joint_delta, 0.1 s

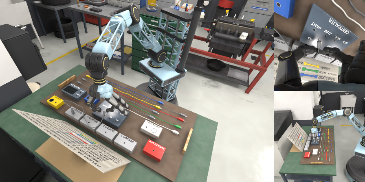R joints -1 38 43 74 -21 66 -102, 768 383 69, 9 19 -98, -80 60 4, 23, tips 0 -24 158, 30 124 157, 0 22 160, -30 124 157. Torso joints 241. Base. Camera 933 887 704, -44 -58 -68, -82 56 5

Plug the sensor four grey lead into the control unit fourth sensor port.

R491519496486494526487499t500500500i500500500m500500500r500500500 B500500500
